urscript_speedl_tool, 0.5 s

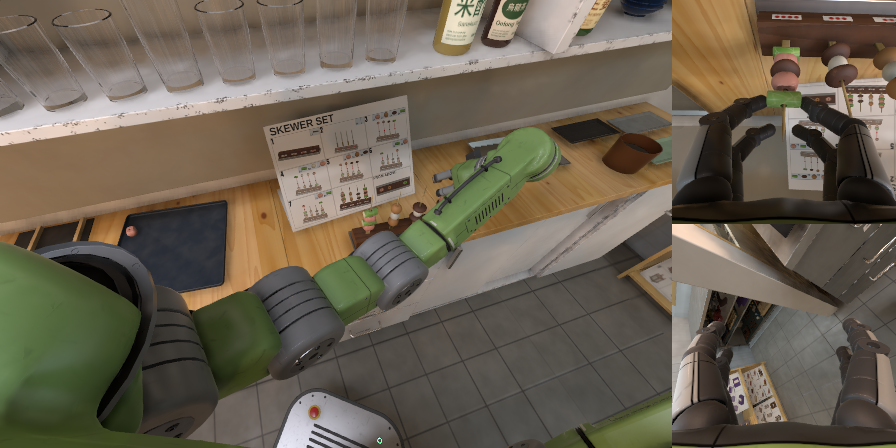R 639 566 -109, 43 66 -62, -70 67 24, 126, tips 18 -74 147, 18 74 147, -18 74 147, -18 -74 147. L 289 505 516, -13 82 56, -97 0 -24, 33, tips 18 24 147, 18 -26 147, -18 -17 145, -18 18 145. Base. Head 19 52. Camera 666, 0 79 61, 100 0 0

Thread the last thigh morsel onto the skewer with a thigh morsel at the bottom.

speedl(in_tool([0.000, 0.000, 0.000, 0.00, 0.00, 0.00]), a=5) # right
rq_move(0) # right
set_thumb([0.000, 0.000, 0.000]) # right
set_index([0.000, 0.000, 0.000]) # right
set_middle([0.000, 0.000, 0.000]) # right
set_ring([0.000, 0.000, 0.000]) # right
speedl(in_tool([0.001, -0.001, 0.002, 0.00, 0.00, 0.00]), a=5) # left
rq_move(163) # left
set_thumb([0.000, 0.012, 0.001]) # left
set_index([0.000, -0.012, 0.000]) # left
set_middle([0.000, -0.022, 0.002]) # left
set_ring([0.000, 0.020, 0.002]) # left
set_base([0.000, 0.000, 0.000])
set_head([0.00, 0.00])
